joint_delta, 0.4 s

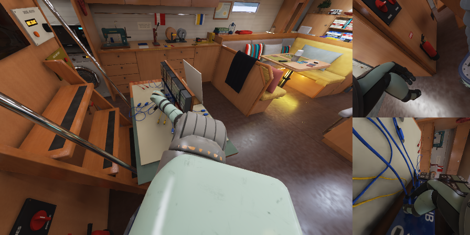R joints 12 44 27 56 3 -71 30, 297 -790 908, -50 -45 -74, 65 -76 2, 3, tips 13 29 104, 14 50 105, 5 38 53. L joints -26 32 -26 73 15 2 10, 135 340 608, 0 -1 -100, -99 17 0, 22, tips 12 -22 104, 18 -57 105, 4 -57 105. Torso joints 351. Base. Head -73 44. Camera 32 -79 1485, 19 -69 -70, -96 -29 3

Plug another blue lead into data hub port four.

R487503506504507507494497t505537479i508464477m500500499 L499500501501499500499501t500500500i500499500 B500500500 E500500
